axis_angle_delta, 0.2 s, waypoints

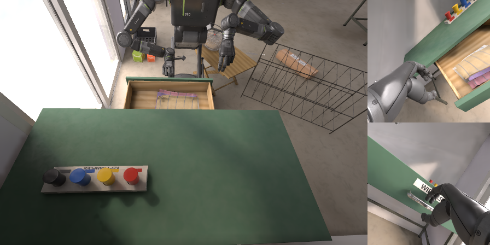R 378 -140 725, 77 0 -64, 64 -1 77, 36, tips 15 22 124, 23 73 125, 6 72 125, -10 40 66, -22 39 60. L 463 133 913, 20 -3 -98, -98 8 -21, 36, tips 15 -21 125, 24 -72 125, 6 -72 125, -10 -40 66, -21 -39 60. Base. Camera 1237 -128 1529, -55 7 -83, 3 100 6

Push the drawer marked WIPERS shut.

right position: 0.6 -0.1 -0.4; rotation: -0.31 0.95 -0.01 0.3; gripper: 3.5; thumb: 0.0 -0.1 0.0; little: 0.0 0.0 0.0
left position: 0.0 0.0 0.0; rotation: -0.12 0.99 -0.05 0.3; gripper: 3.5; thumb: 0.0 0.0 0.0; index: 0.0 -0.1 0.0; middle: 0.0 0.0 0.0; ring: 0.0 0.0 -0.1; little: 0.1 0.0 0.0
base: 0.0 0.0 0.0
